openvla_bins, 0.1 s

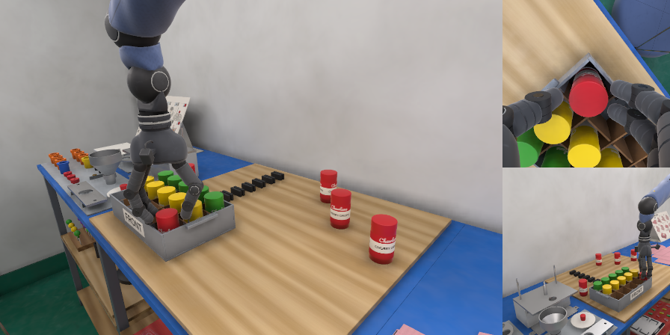R -177 92 641, 4 95 31, -100 2 6, 54, tips 0 -39 176, 15 37 178, -15 38 178. Base. Camera 388, -5 -95 -32

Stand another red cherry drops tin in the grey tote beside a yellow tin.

126 114 132 128 128 128 91 128 128 128 128 128 128 128 128 128 128 128 128
